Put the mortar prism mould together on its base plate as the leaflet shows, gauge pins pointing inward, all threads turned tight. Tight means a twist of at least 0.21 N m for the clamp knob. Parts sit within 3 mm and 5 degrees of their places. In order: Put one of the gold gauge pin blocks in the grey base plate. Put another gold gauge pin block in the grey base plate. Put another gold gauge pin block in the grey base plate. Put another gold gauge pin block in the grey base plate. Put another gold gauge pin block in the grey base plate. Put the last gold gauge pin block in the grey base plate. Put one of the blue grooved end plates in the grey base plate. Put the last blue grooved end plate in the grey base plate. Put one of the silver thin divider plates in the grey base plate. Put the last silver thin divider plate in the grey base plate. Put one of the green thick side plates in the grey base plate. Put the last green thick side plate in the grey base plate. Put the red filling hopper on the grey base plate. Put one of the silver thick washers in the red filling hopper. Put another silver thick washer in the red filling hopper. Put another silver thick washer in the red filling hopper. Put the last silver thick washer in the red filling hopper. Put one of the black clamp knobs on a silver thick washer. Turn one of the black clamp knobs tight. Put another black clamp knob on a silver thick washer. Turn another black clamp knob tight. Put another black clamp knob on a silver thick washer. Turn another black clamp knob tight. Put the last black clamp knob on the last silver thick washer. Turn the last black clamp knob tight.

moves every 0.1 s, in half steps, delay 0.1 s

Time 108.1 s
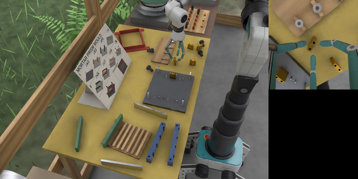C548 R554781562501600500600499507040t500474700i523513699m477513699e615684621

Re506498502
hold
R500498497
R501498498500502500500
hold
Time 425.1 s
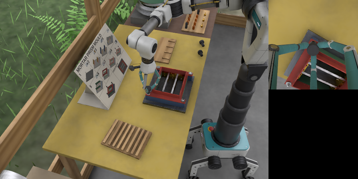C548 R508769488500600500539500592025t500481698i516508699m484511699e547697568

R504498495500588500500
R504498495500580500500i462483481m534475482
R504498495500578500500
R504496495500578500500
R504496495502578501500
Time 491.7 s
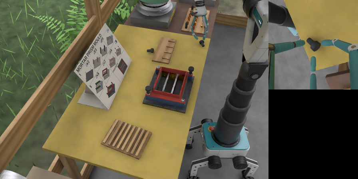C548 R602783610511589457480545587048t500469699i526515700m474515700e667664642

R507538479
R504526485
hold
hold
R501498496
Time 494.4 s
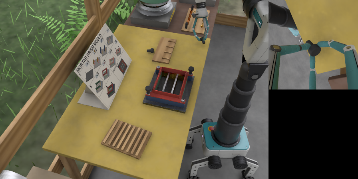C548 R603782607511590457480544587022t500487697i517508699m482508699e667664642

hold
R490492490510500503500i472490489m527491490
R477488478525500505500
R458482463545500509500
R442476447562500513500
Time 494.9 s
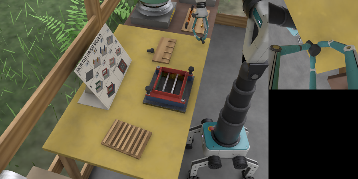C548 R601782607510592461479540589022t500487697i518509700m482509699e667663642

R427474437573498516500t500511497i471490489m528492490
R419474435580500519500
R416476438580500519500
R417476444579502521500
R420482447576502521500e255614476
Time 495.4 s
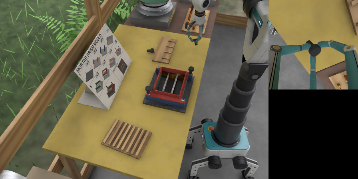C548 R588778598501600510476491597022t500487697i518509700m482510699e646670646

R422488446573502521500t500510497i470491489m529492490
R436498452563502518500
R454510462548502514500
R475522474532500508500e396548440
R487530484520500504500t500508497i470491488m529491489e431522458
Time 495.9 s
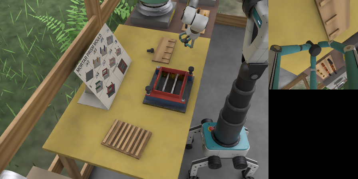C548 R572776591489584554481445581022t500488697i518509700m482510699e599693636

R494536492512500502500e452502473
R497538495e467494483
R501538498502500501500e480492489
R503534500t500507498i469492488m529492489e488494493
R503526500e494496495
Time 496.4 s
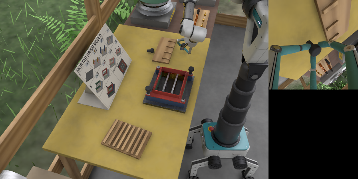C548 R569783590487578561482437576022t500488697i518510700m482510699e587696628

Rm530492489
hold
hold
R503498497
Rt500506499
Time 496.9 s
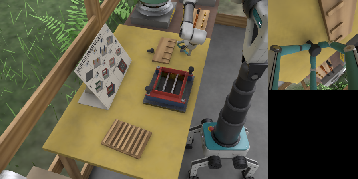C548 R570787590487578561482437576023t500488697i517510700m482510699e586696627

Rm530493489
hold
R504498498
hold
Rt500506498
Rm531493488
Ri468493488
Rt500505498
hold
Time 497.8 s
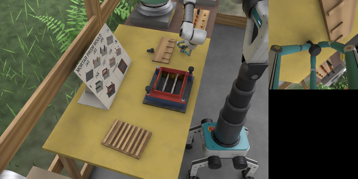C548 R570787590487578561482438576023t500487698i517510700m482510699e586696627

Rt500503499i480494493m520494493
Rt500501500i495499499m505499499
Rt500499500i501500500m500501500
Rt500499500i501501500m499501500
Rt500498500i501501500m499501500
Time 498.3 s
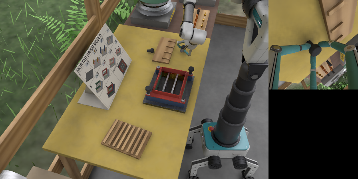C548 R570787590487578561482438576025t500486698i519510700m481511700e586696627

Rt500497500i501501500m498501500
Rt500491501i505503500m495503500
Rt500487501i507505499m492505499
Rt500489501i505503499m495503499
Rt500493501m499501500
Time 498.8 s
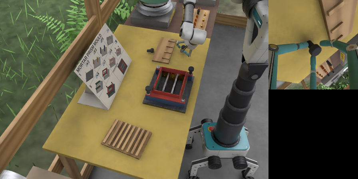C548 R570787590487578561482438576040t500477699i524514700m475514700e586696627

hold
hold
R501496498497500500500
R502490501487500497500
R501484506471500494500
R501484511452500489500
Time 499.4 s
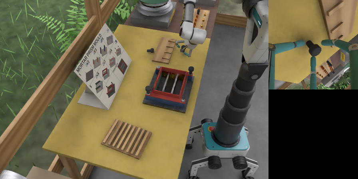C548 R570787590487579560482439577047t500470700i526515699m474515700e587695628

R501484514436500486500
R500486516427500484500
R497488516428500487500
R494490513438500490500
R494490511453500495500
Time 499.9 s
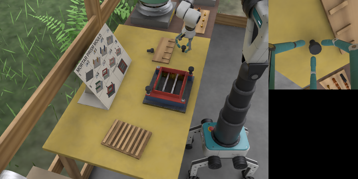C548 R571786591497598522478478595048t500470700i526515699m474515700e617681644

R496492505470500499500
hold
hold
hold
hold
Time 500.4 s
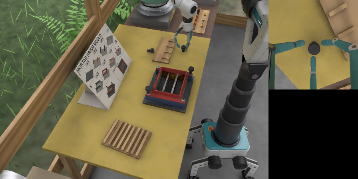C548 R570785591500600500477500597048t500470700i526515699m474515700e630678646

R500498500
R499498502
hold
hold
hold
hold
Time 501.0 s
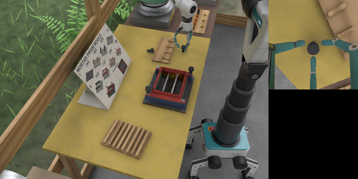C548 R569785591500600500478500597048t500470700i526515699m474515700e630678646

Rt500505500i496498500m504497500
hold
Rt500505500i496498500m505497500
Rt500505500i496498500m505498500
Rt500505500i496498500m505498500
Rt500505500i496498500m505497500
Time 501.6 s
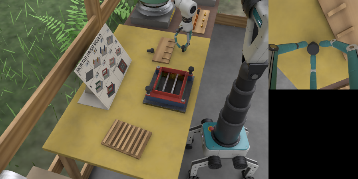C548 R569785591500600500478500597033t500477700i521512699m481511700e630678646

Rt500505500i496498500m504497500
Rt500501500i496498500m500499500
Rt500506498i493496498m508495497
Rt500517494i480488492m522487491
Rt500523491i474485488m529484487
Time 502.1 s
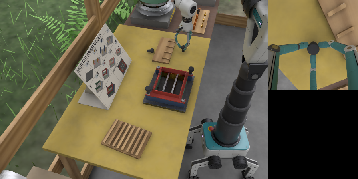C548 R569785591500600500478500597027t500481700i518510699m483510700e630678646

Rt500521492i475485489m527484488
Rm527483488
Ri475484489
R501486498
R503466497
R501430496
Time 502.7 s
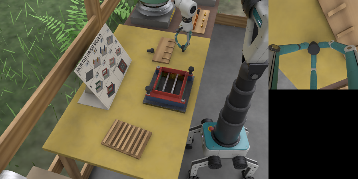C548 R569785591500600500478500597025t500482698i517510699m484511699e631678646

R499392494
R484378476500484500500
R456394443500458500500
R429428407500430500500t500522492i471482487m530480486
R407460384502412501500t500525490i467480484m533478483e341514470
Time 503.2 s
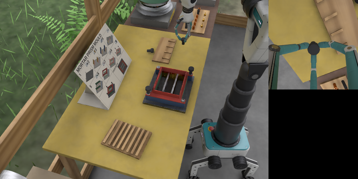C548 R567766588499600500470500595025t500482698i517510699m484511699e631675646

R396482372502404501500t500528489i464478482m537476481e325508457
R395492366503402503500t500521493i473483488m528481487e325508441
R395496366502400504500t500519494i475484489m526482488e335510426
R395498366502400504500e350510420
R401500372502404504500e367508416
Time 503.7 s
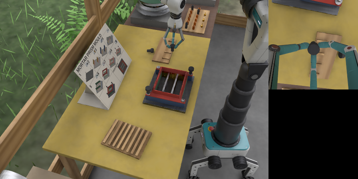C548 R546761563498600500417498556025t500482698i517510699m484510699e595678636

R409500384502412504500
R427504403500428503500
R450514432500448503500
R472516459499468504500
R487512481
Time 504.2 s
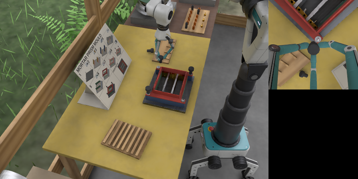C548 R528762540497600500400497500025t500482699i517510699m484510699e571680618

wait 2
R503498497500500500500
hold
R503498497
R501502498
R501504498501500498500
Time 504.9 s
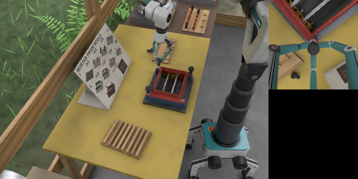C548 R526764538496600499400496493025t500482699i517510699m484510699e569681617

R501506498
R501506498500500497500
R501508498
R501508498
R500504497
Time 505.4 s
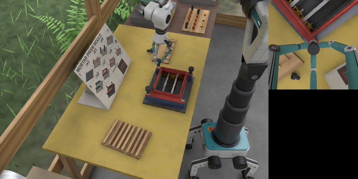C548 R526766538497600499400497493025t500482699i517510699m484510699e569681616

R498502496
R499500494
R502500494
R507498495
R508498496
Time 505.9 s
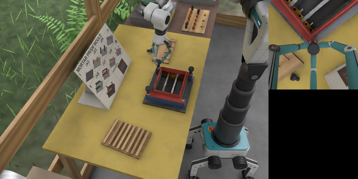C548 R525767538497600499400497494025t500482699i517510699m484510699e569682616

R507498501
R503498503
R500498500
R498500499
R500502497
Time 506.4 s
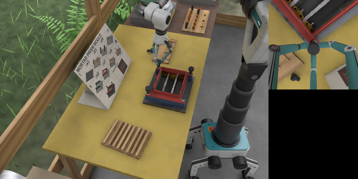C548 R526767538497600499400497493025t500482699i517510699m484510699e569682616

R501502496
R503502497
hold
R503500497
Ri473482487m528481487
Rt500523492i469480484m532479484
Rt500526490i466478482m535477482
R503500497501524498500t500528490i464478482m537477481
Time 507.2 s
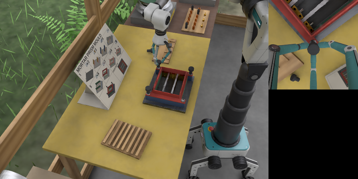C548 R525768538497600499400497494025t500482699i516510699m484510699e569682616

R501500496501566496500
R499500494502606494500i464478481
R499500494501632496500e495506493
R501500496500644497500
R503500497500648500500
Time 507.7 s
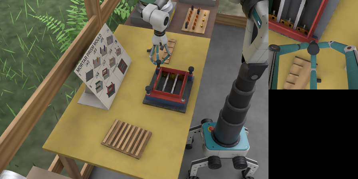C548 R525768538500600501413500550024t500482699i516510698m484510699e568683615

R503500497500650500500
R503500497500650500500
R503500497500648500500e506508505
R503500497500648500500
R503500497500648500500
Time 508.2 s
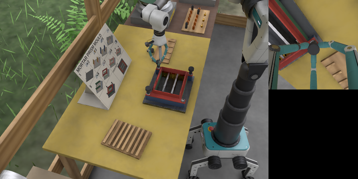C548 R525768538501600500501500600024t500482699i516510698m484510699e568685614

R503500497502648501500
R503500497502648501500t500527490m536475481
R503500497502648501500
R503500497499650502500e508508506
R503500497499650502500
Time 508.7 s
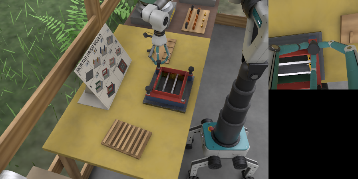C548 R525768538500600500587500548024t500482699i517509698m485510699e568687614

R503500497500648500500
R503500497500648500500
R503500497500648500500
R503500497500648500500
R503500497500648500500i463480482m534476482e505508504
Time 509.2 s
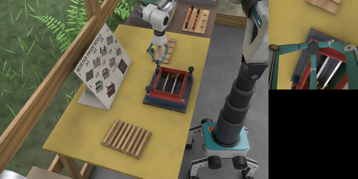C548 R525768538500600500585500447024t500481699i517509698m485509699e569689615

R503500497500648500500
R503500497500648500500
R504500495500648500500
R504500495500624500500
R504500495500578500500
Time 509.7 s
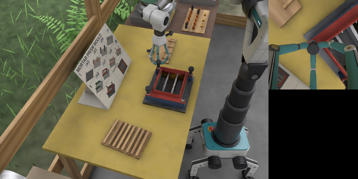C548 R525768538500600500496500400024t500481699i516509698m484509699e570691615

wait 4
Rt500522493i473484488m528482487
Rt500507498i491494497m510494497
Rt500499500i501500500m499500500
Rt500499500i501501500m499501500
R504500498t500499500i501501500m499501500
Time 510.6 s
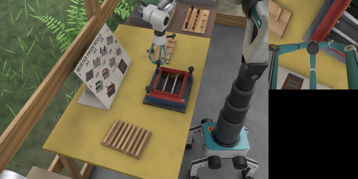C548 R525768538499600500472500404028t500478699i517509699m482509699e570692615

Rt500499500i502501500m499501500
Rt500496500i504503500m495503500
Rt500495500i504503501m495504500
Rt500497500i503502501
Rm499501500
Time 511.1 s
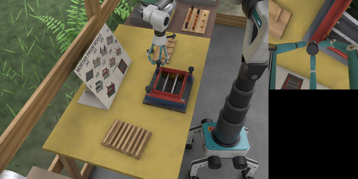C548 R525768538500600500473500404039t500473699i521512699m477513700e570693615

R501498498502492501500i501501500
R501498498502452501500
R501498498500404500500
R503496497500368500500e502482507
R501496498500352500500
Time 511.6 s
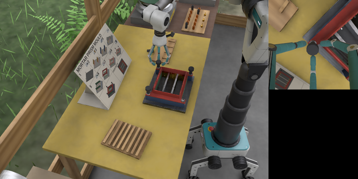C548 R525768538500600500504500400041t500473699i523513699m476513700e570692615

R501496498500348500500
R503498497501346498500
R501498498500346500500
R503498497500344500500
R501498498500344500500
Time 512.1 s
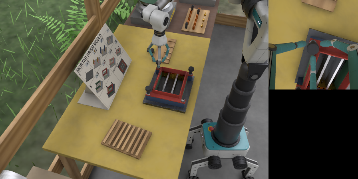C548 R525768538500600500591500458041t500473699i523513699m476513700e569689615

R501498498500346500500e499486502
R501498498500346500500
R503498497500346500500
R503496497500344500500
R503498497500344500500
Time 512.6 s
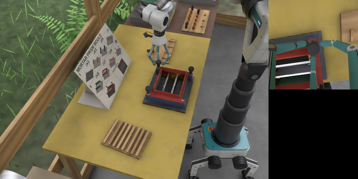C548 R525768538501600500578500562041t500473699i523513699m476513700e569687615

R503498497500344500500e500488503
R501498498500346500500
R501496498500346500500
R503498497500346500500
R503498497500344500500
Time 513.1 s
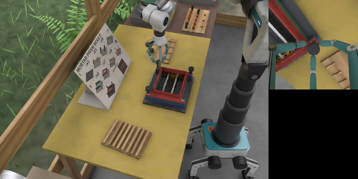C548 R525768538500600501479500598041t500473699i523513699m476513700e568685614

R503498497500344500500
R501498498500344500500e502486504
R501498498500346500500
R501496498500346500500
R503498497501346498500
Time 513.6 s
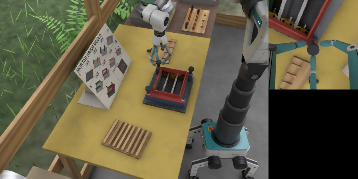C548 R525768538500600500403499525041t500473699i523513699m476513700e568683614

R504498498501344498500
R504498498501352498500t500502500i498498500m503499500
R503496497500394500500t500504500i496497500m505498500
R501496498500442500500t500504500m505498500
R501498498t500504500i496498500m504497500
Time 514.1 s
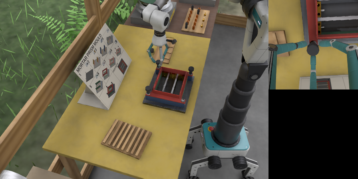C548 R525768538500600500425500434034t500476699i520511699m480512700e568682614

Rt500504500i496498500m504497500
Rt500504500i496498500m501499500
Rt500500501i499500500m501499500
Rt500510497i486492495m515491495
Rt500520493i475486490m527485489
Rt500521492i474485489m528484488
R503498497500508500500
R503498497500550500500t500519493i475485489
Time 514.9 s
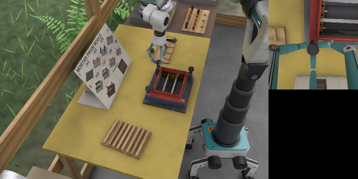C548 R525768538500600500429500430025t500481699i516509699m483510700e568682614

R503498497500596500500e502500501
R503498497500632500500m527483488
R503498497502648501500
R503498497502654501500i474486488
R503498497500656500500
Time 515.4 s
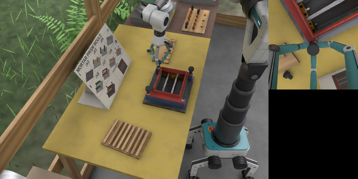C548 R525768538500600500401500487025t500481698i516509699m483511699e568682614

R503498497500656500500
R504498498500656500500e505506504
R504498498500656500500t500521493i470484487m530480486
R504498498500656500500t500524491i466482484m533478483
R504498498500656500500t500527489i462481481m536475481
